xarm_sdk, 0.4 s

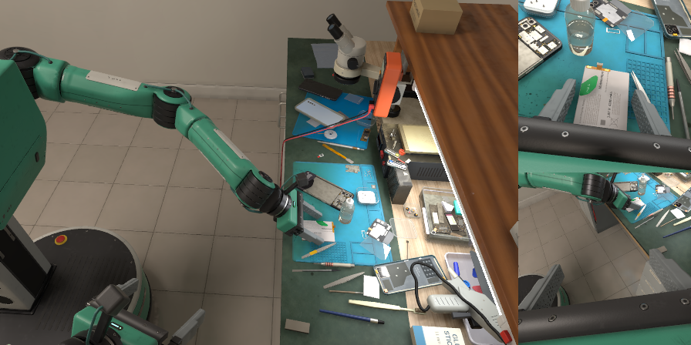R 604 -360 280, 31 77 -56, 93 -36 2, 110. L 877 -19 20, 77 -1 -64, 0 -100 2, 72. Camera 761 -604 832, -4 69 -73, 100 6 0
right.set_servo_cartesian([603.7, -360.1, 280.0, 178.5, -55.7, 70.1])
right.set_gripper_position(850)
left.set_servo_cartesian([877.2, -19.0, 19.9, 178.4, -50.2, 1.4])
left.set_gripper_position(556)

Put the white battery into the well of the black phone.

right.set_servo_cartesian([603.8, -360.3, 279.8, 178.4, -55.6, 70.2])
left.set_servo_cartesian([877.2, -18.9, 20.1, 178.3, -50.2, 1.5])
left.set_gripper_position(448)
